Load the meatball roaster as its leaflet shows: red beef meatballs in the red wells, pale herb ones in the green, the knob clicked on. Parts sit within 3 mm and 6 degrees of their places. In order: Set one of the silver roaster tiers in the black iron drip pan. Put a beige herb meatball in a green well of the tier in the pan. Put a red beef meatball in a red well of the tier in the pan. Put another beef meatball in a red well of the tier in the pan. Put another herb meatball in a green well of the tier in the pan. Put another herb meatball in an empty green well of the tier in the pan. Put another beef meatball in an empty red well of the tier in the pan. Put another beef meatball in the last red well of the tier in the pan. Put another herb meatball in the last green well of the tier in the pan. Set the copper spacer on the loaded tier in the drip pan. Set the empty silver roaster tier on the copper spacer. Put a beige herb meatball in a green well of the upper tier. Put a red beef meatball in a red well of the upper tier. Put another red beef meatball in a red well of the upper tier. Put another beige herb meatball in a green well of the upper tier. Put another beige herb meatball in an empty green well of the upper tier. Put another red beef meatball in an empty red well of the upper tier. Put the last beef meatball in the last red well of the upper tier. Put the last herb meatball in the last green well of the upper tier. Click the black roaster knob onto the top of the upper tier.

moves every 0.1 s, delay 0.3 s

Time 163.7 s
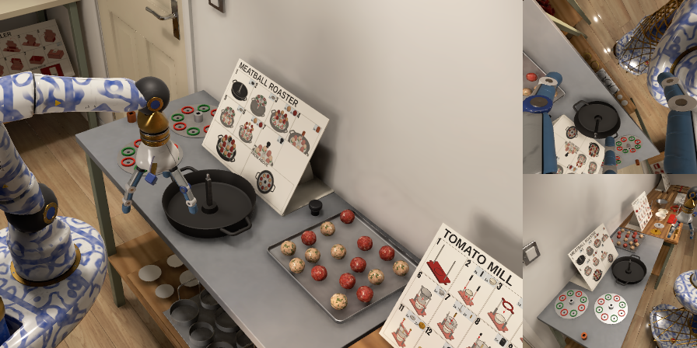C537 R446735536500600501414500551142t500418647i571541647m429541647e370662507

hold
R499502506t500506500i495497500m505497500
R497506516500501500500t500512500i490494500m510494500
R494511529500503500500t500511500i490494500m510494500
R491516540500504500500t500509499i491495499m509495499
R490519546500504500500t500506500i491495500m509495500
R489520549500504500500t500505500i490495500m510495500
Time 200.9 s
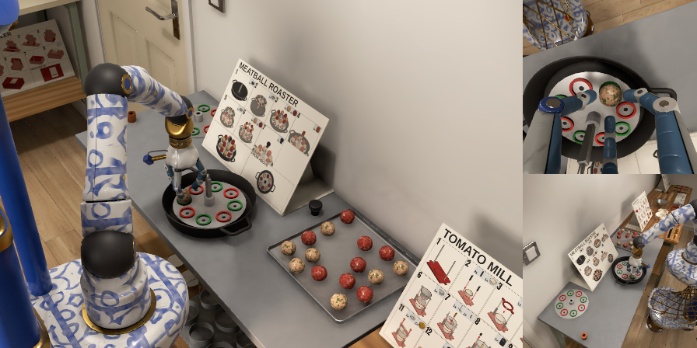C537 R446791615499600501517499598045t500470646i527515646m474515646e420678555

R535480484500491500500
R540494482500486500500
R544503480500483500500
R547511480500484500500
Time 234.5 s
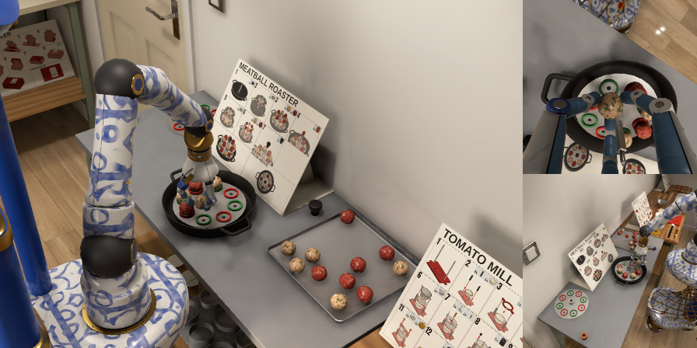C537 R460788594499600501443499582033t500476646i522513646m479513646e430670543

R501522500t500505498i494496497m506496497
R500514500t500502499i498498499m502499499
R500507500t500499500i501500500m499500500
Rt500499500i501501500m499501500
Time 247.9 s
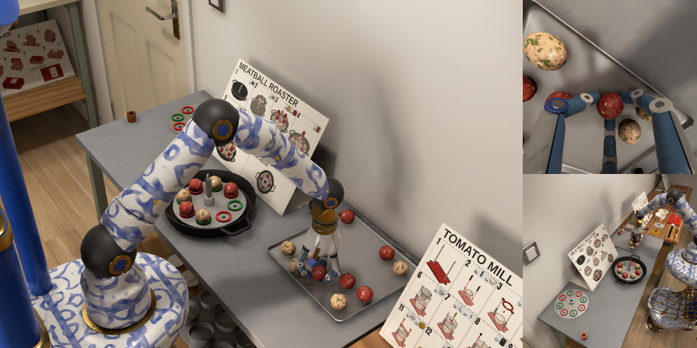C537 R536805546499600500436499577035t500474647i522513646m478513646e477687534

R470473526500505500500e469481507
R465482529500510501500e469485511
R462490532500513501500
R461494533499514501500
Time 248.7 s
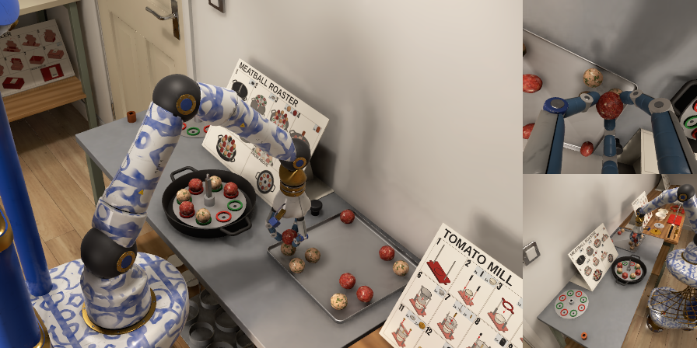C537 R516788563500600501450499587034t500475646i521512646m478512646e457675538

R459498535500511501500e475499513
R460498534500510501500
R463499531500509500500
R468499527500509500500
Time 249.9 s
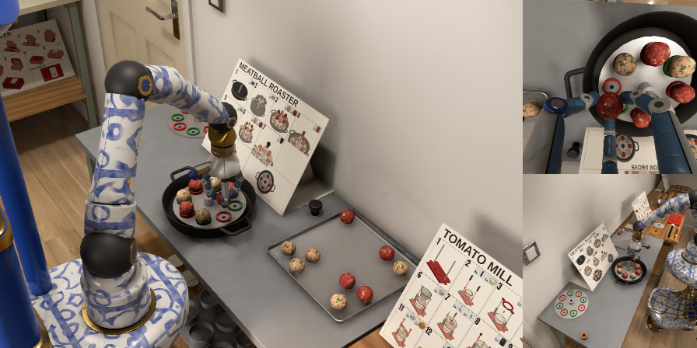C537 R475787597499600500486500599034t500475646i521512646m478512646e433673548

R500501500
R500501500
hold
hold
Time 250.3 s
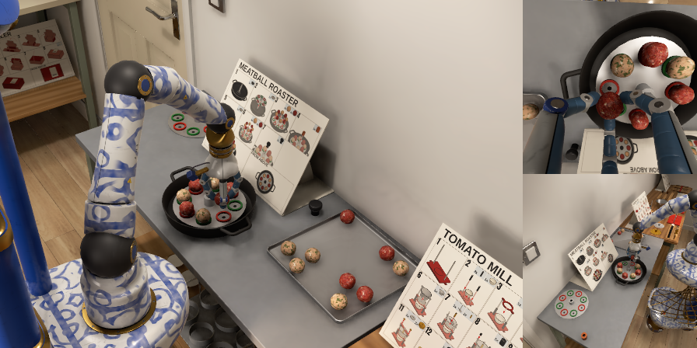C537 R474788597500600500487500599034t500475646i521512646m478512646e433674549

hold
R501511500
R502522501
R501526501
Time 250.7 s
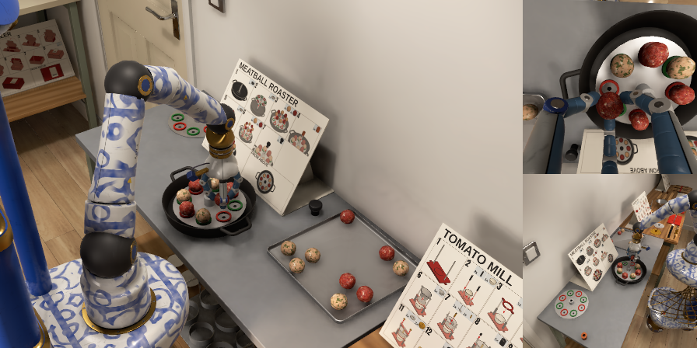C537 R474788597499600500487499599034t500475646i521512646m478512646e433674549

R501522501t500506498i491496497m509496497
R500515500t500502499i497499499m503498499e502508508
R500508500t500499500i501500500m499500500e500505505
Rt500499500i501500500m499501500e499502502
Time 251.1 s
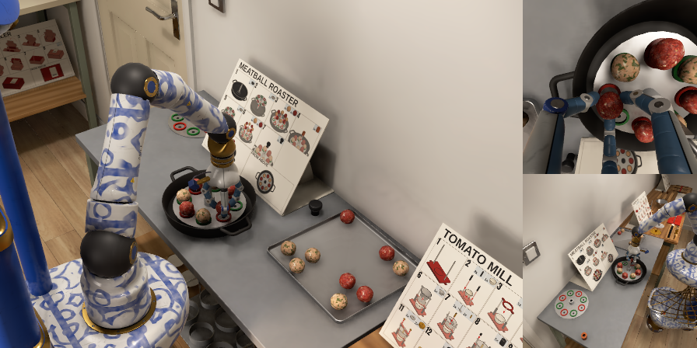C537 R474797598499600500487500599034t500475646i521512646m478512646e435677553

Rt500498500i501501500m499501500
R500501500t500498500i502501500m498501500
Rt500497500i502502500m498501500
Rt500498500i502501500m498501500
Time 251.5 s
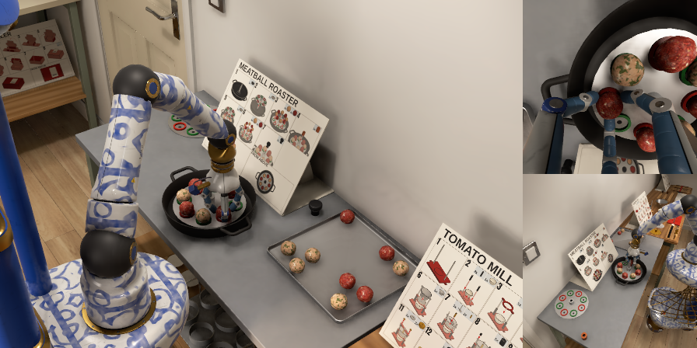C537 R474800598500600500487500599037t500473646i523513646m477513646e435679555

R500498499i502501500m498501500
R500489499t500499500i502501500
R502479499m499501500
R510471494
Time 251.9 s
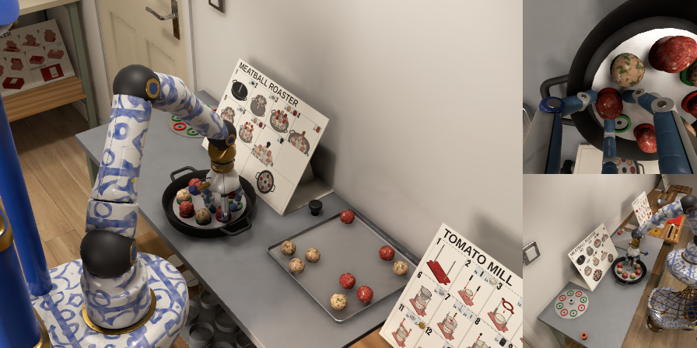C537 R474800598500600500487500599043t500470646i525514647m475514646e435680555

R521469487500499500500t500499501
R532477480500495501500
R539488475500490501500
R543496473500488500500
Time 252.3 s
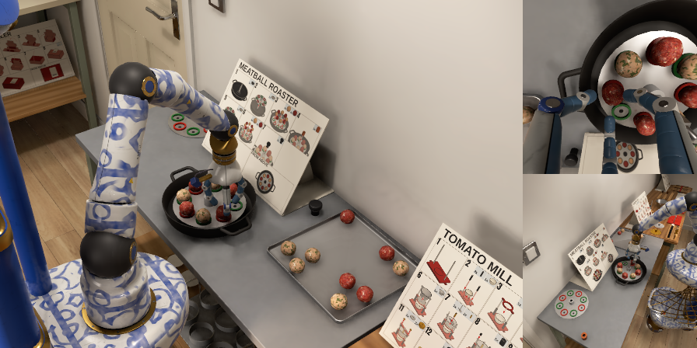C537 R477791596500600501487499599045t500470646i527515647m473515647e434676551

R544500472500488499500e523503495
R544503471500489500500e524506497
R544505472500490500500
R545505472500490500500
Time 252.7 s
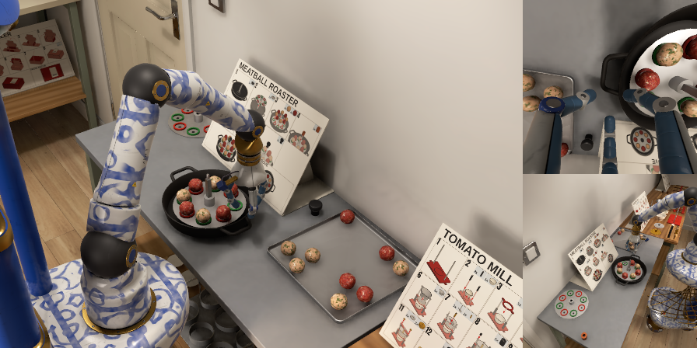C537 R494786586499600501473499596046t500469647i527515647m473515647e442674545

R544505472500489499500
R543506473501487499500
R540507474501487499500
R535509477500492499500
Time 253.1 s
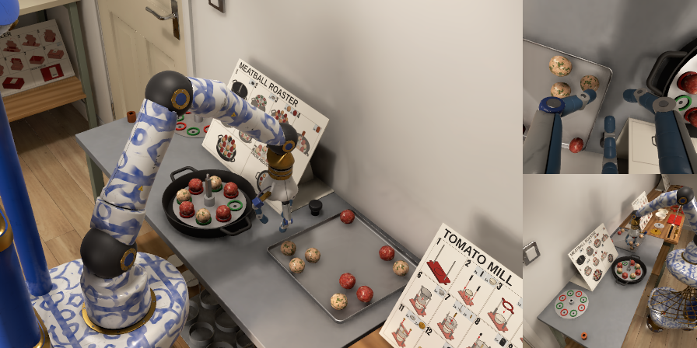C537 R513788574498600500458499591046t500469647i527515647m473515647e454677544

R529510481
R519508489
R509506495
R503504498
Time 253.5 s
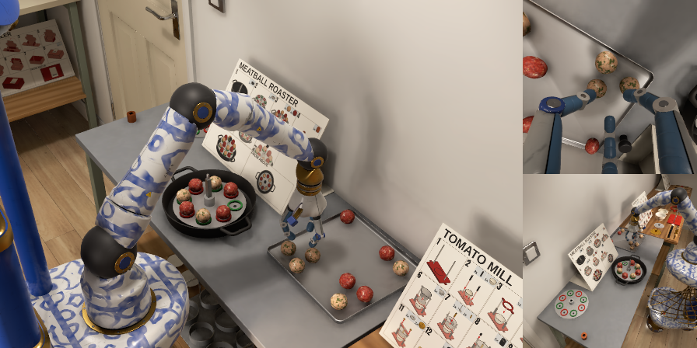C537 R529792564499600500445499584046t500469647i527515647m473515647e466682540

hold
hold
hold
R500509499
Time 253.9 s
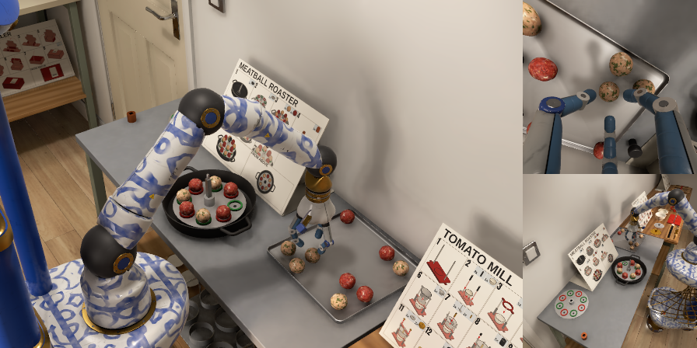C537 R533794562499600500445499584046t500469647i527515647m473515647e470684540

R501518499
R501522499e507511506
R500520500t500504500i498499500m502499500e506511506
R499515500t500506500i496498500m504498500e505508504
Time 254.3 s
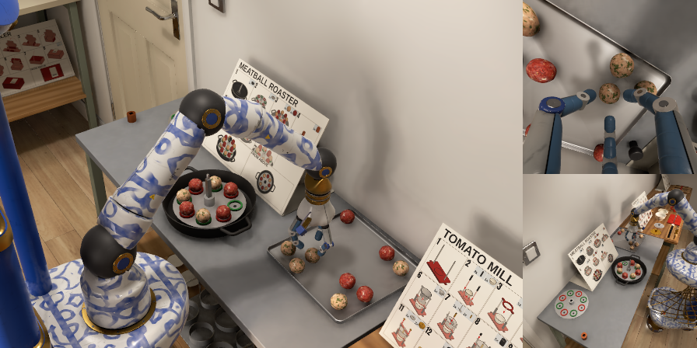C537 R533797561499600500446499584046t500469647i527515647m473515647e470685540

R500510500t500506500i496498500m504498500e504505502
Rt500505500i496498500m504498500e502502501
Ri496498500m504498500
Rt500504498i495497498m504497498
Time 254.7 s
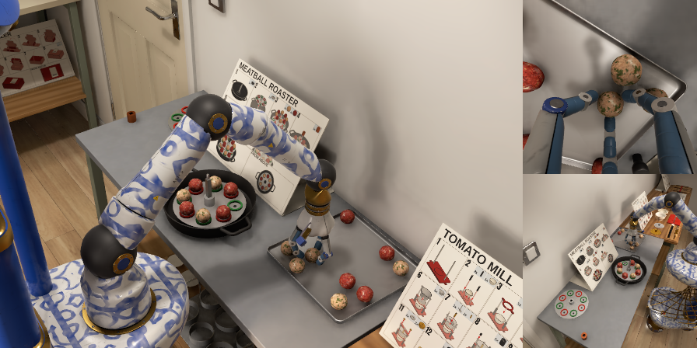C537 R533804561499600500446499584039t500473647i524514647m476514647e473689542

Rt500507497i491495496m509495496
R500499500t500510495i487493494m512493494
R499490500i488493495
R496479503
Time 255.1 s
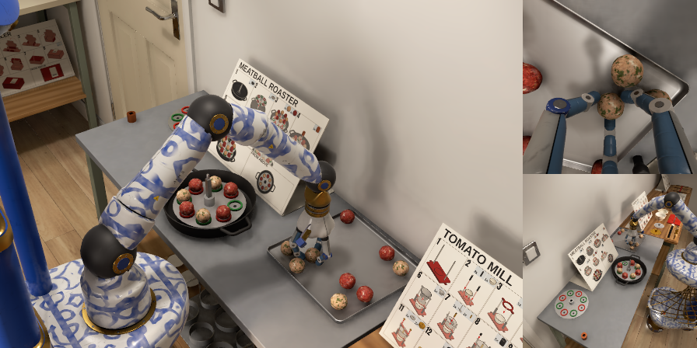C537 R533805561500600500446500584035t500476647i523513647m478513647e474690542

R486473512t500508497
R476473522
R468479530500499501500
R464485534500497501500e473489511
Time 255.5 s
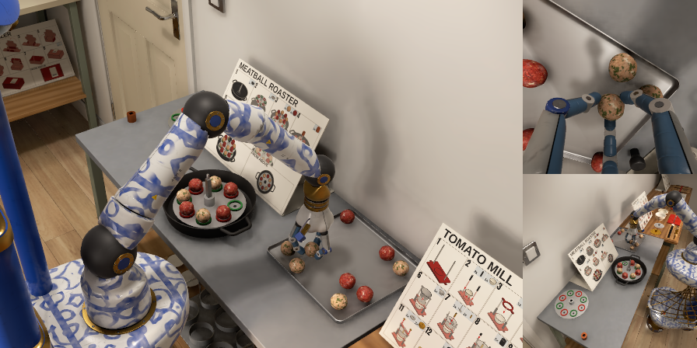C537 R532799562500600500446500584032t500477646i522512646m479513646e472687542

R462490536
R461493537500498500500
R462495536500498500500
R462495536500498500500
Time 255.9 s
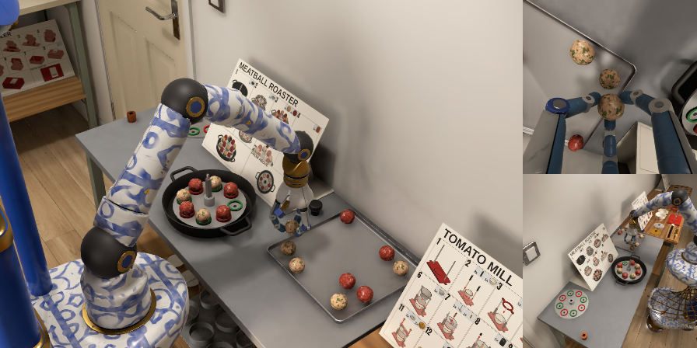C537 R518791575499600501444499583032t500477646i522512646m479512646e461681544

R462495536500498501500
R462496535500498501500
R466496532
R470496529500499500500e482502511
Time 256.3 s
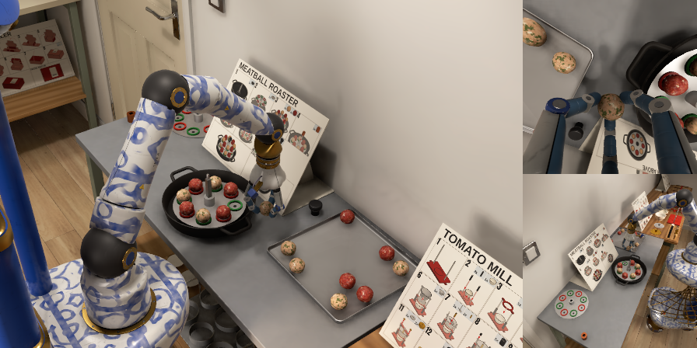C537 R501789590500600501442499581032t500477646i522512646m479512646e451679548

R474497524
R479498520500499500500
R485498514
R490499509
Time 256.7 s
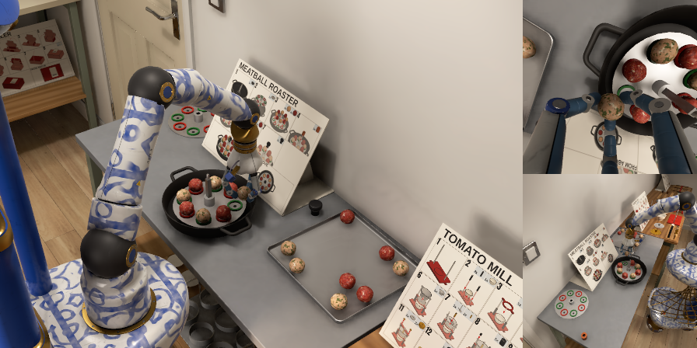C537 R487787603499600500440499580032t500477646i522512646m479512646e443679552

R495501505
R499502502
R500503500
hold
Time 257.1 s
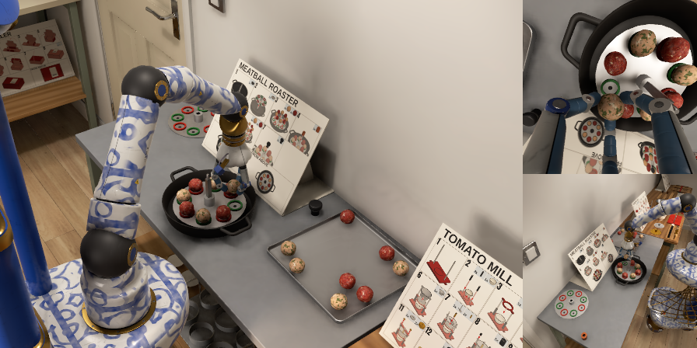C537 R481787609499600500439499580032t500477646i522512646m479512646e440680554

R500501500
R500501500
hold
R500500500500499500500
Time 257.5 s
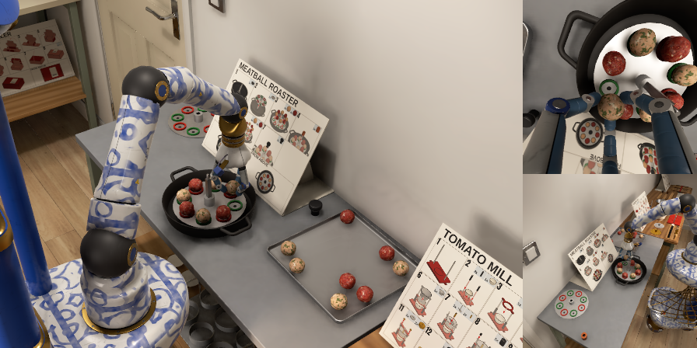C537 R481788609499600500439499580032t500477646i522512646m479512646e440680555

hold
hold
R501511500
R502522500
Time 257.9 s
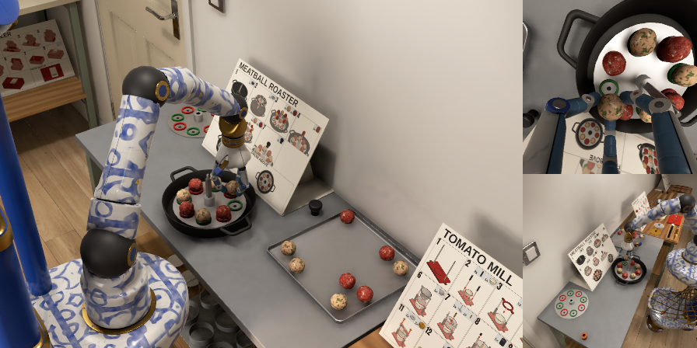C537 R481788609499600500439499579032t500477646i522512646m479512646e440680555

R502526500
R501523501t500506498i491495496m507495497
R500516500t500502499i497498499m503498499
R500508500t500499500i501500500m499500500
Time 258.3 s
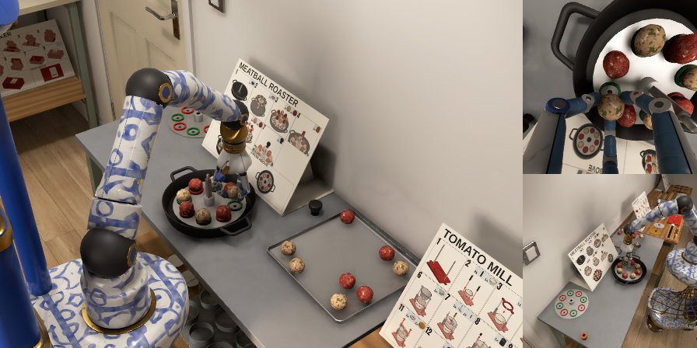C537 R481793609499600500439499579032t500477646i522512646m479512646e441682557

R500503499t500499500i501501500m499501500
Rt500499500i501501500m499501500
R500500500t500498500i502501500m498501500
Rt500496500i503502500m497502500
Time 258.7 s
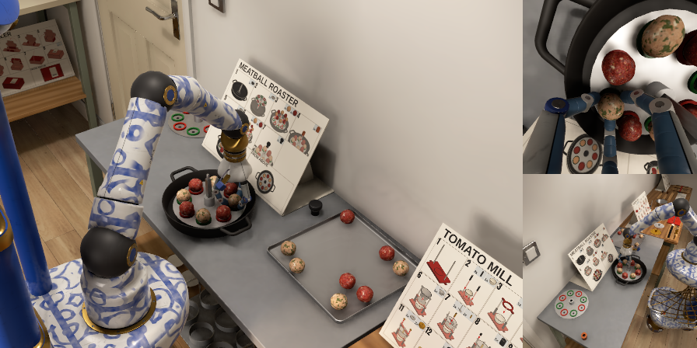C537 R482800609499600500439499579035t500475646i523513646m478513646e443686560

Rt500497500
Rt500497500m499501500
R500497500t500500501i499500500m501499500
R500489500
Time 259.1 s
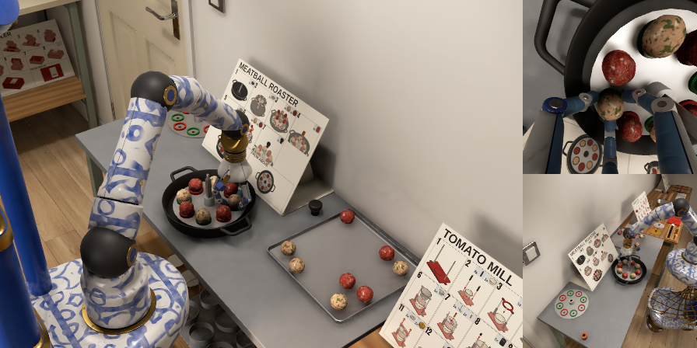C537 R482800609499600500439499579040t500473646i525514646m476514646e443686560

R500478499
R501465499t500500499m500500501e491486488
R501455499t500499499
R500452500
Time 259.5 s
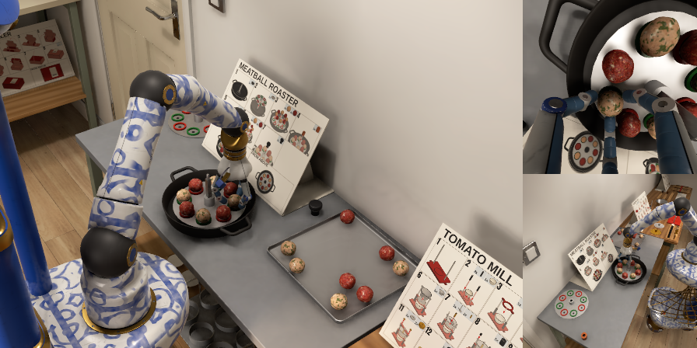C537 R482797609499600500439499579042t500472647i525515646m475514646e442685559

R501455499
R501465499
R500475500
R500488500
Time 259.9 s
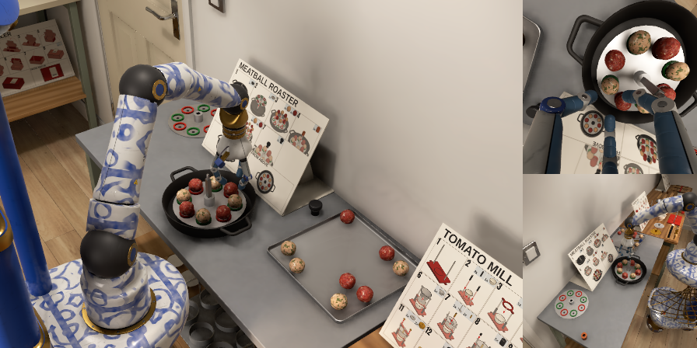C537 R482779609499600501439499579042t500471646i525515646m475514647e439678552

R500496500
hold
R500500500
hold
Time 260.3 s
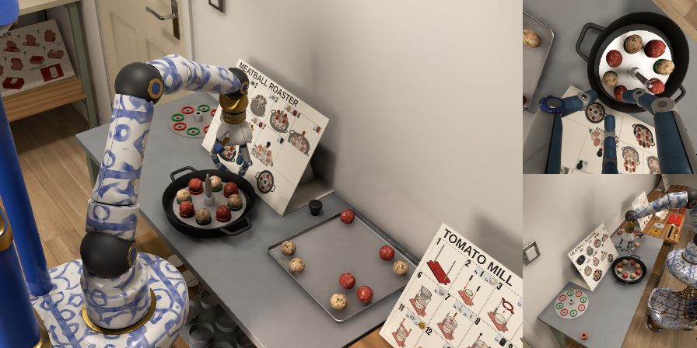C537 R482770609499600501439499579042t500471646i525515646m475514647e438675548

B500503500
B500507500
B500513500
B500518500
B500523500
B500528500
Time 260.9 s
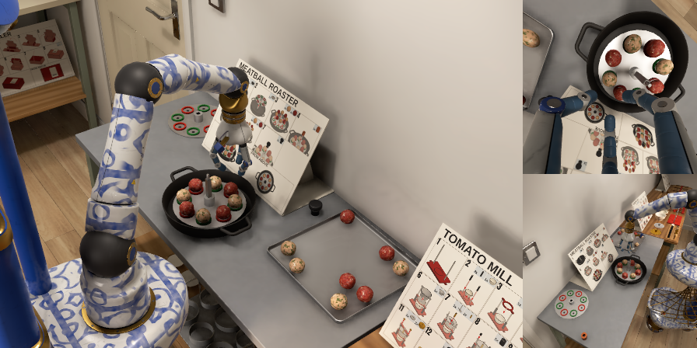C537 R481770610499600501439499579042t500471646i525515646m475514647e437675550

B500533500
B500537500
B500541500
B500544500
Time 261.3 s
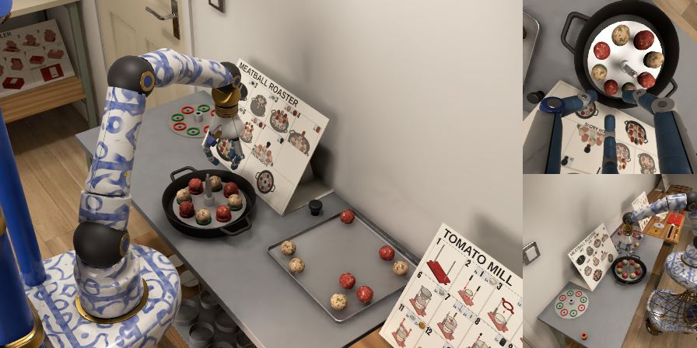C537 R476770618499600501439499579042t500471646i525515646m475514647e432675557

B500547500
R500500500 B500550500
B500552500
B500553501
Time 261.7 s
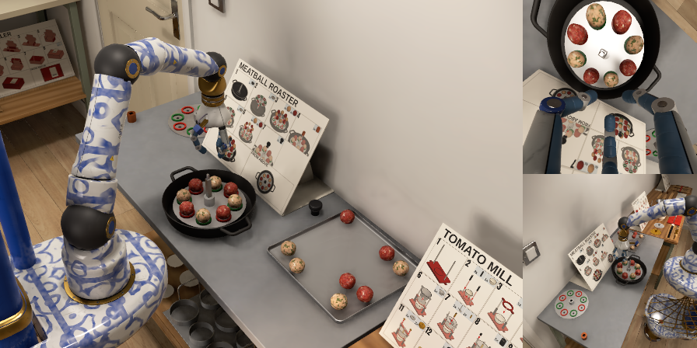C537 R466770631499600500439499579042t500471646i525515646m475514647e422675571

B500554501
B500555500
B500555500
B500554500
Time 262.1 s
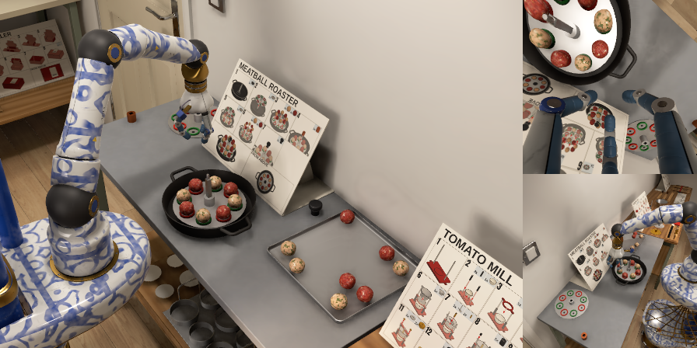C537 R453770649499600500439499579042t500471646i525515646m475514647e409675589

B500552500
B500551500
B500549500
B500547500
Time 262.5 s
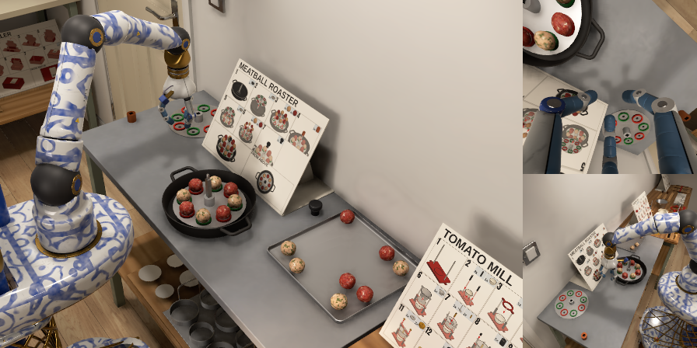C537 R441770666499600500439499579042t500471646i525515646m475514647e396675607

B500543501
B500540501
B499536500
B499532500
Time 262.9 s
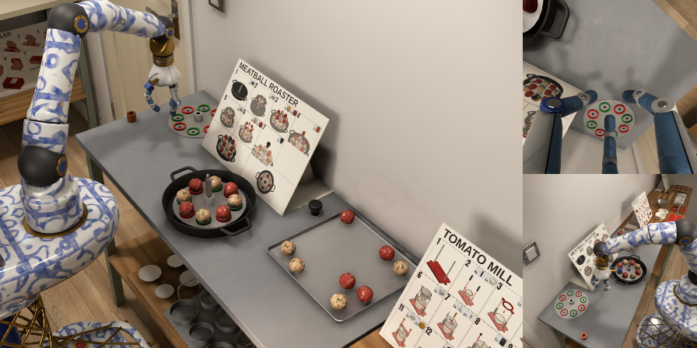C537 R428770685499600500439499579042t500471646i525515646m475514647e384675624

B500527500
B501522500
B500516500
B500511500
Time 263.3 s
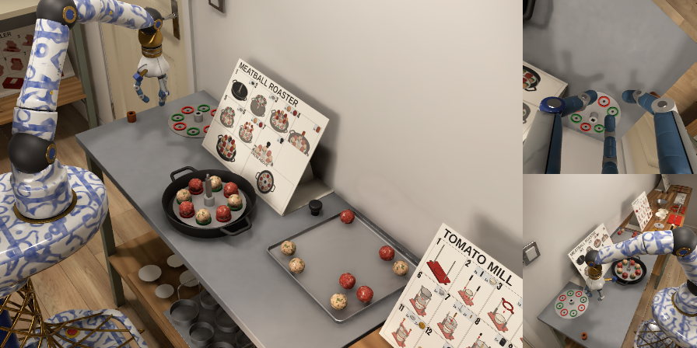C537 R418770697499600500438499579042t500471646i525515646m475514647e374675637

B500506500
hold
hold
hold
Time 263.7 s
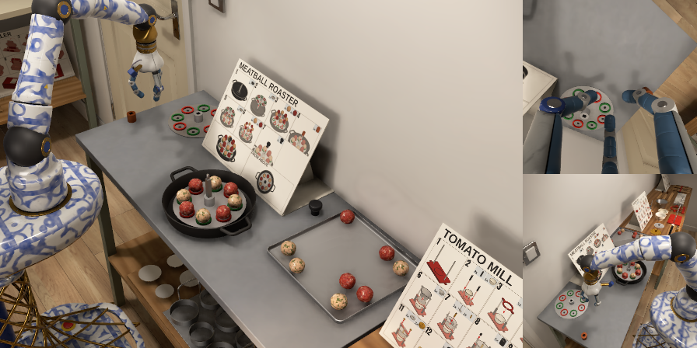C537 R414770703499600500438499579042t500471646i525515646m475514647e370675643

hold
R493507506500502500500
R486515514500505500500
R477523523500508500500
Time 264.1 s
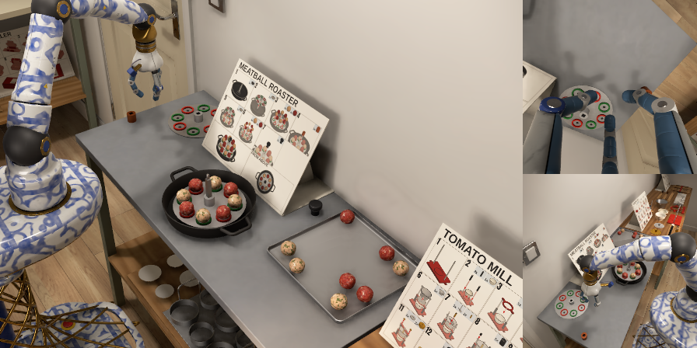C537 R414770704499600500438499579042t500471646i525515646m475514647e370675643

R471529528500510500500
R468532531500512500500
R468533531500512500500
R471530528500510500500
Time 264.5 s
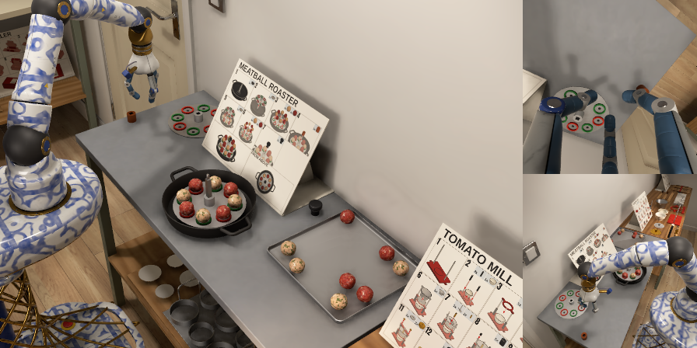C537 R410775707499600500442499582042t500471646i525515646m475514647e368678647

R475525524501509500500
R483517516501506500500
R491509509501503500500
R496503504
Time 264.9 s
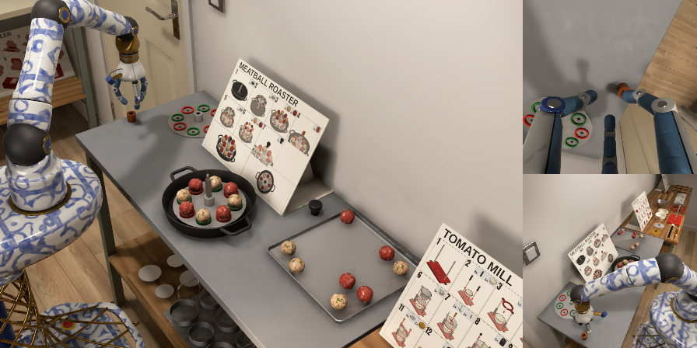C537 R396788720499600499457500590042t500471646i525515646m475514647e363687658

R498501501
hold
R500500500
hold
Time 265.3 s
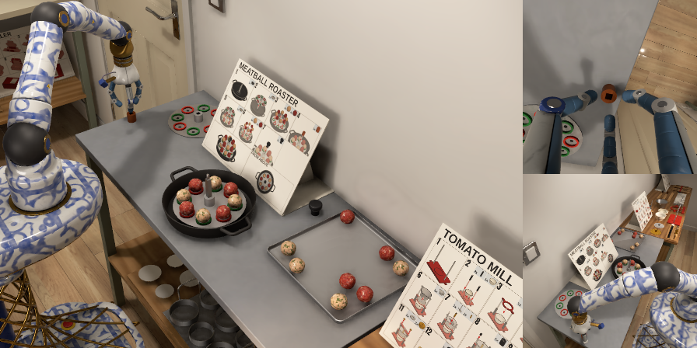C537 R390795726499600500464500593042t500471646i525515646m475514647e361691661

hold
R502509500e498506504
R504517501500501500500
R504522502
R503520501t500502500i498499500m503498499
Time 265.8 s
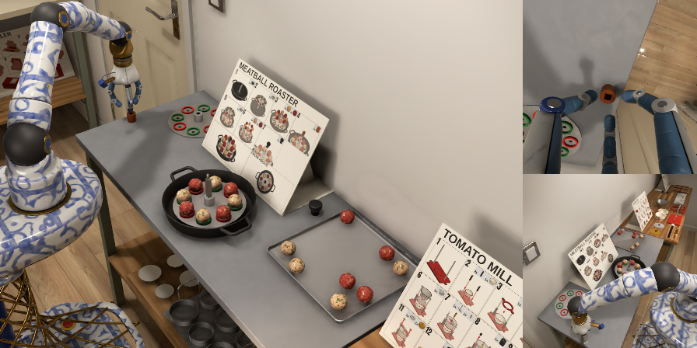C537 R390795726499600501463499593042t500471646i525515646m475514647e361691661

R501515500t500504500i497498500
R500510500m503498500
Rt500505498i492495497m508495497
R500501500t500501500i499499500m501500500
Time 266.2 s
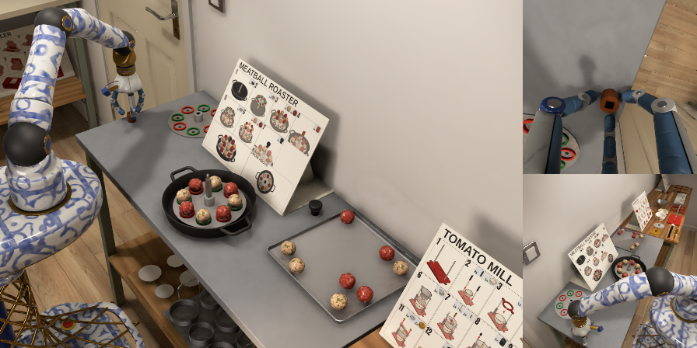C537 R391804727499600500464499593040t500472646i524514646m476514646e362696665

Rt500504499i494497498m506497498
Rt500511497i487492494m513493494
Rt500521490i475485484m525486484
Rt500526485i468482476m531482476
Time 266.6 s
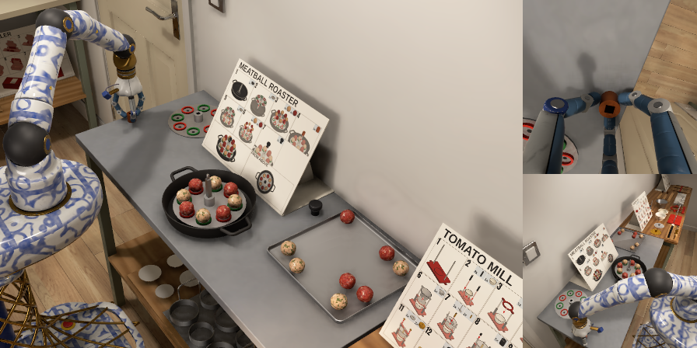C537 R391806727499600500464499593030t500476645i519511645m481511645e362697665

Rt500525486i470483477m530483478
Rt500524486i471483478m528484479
Rt500523487i471483479m528484480
hold
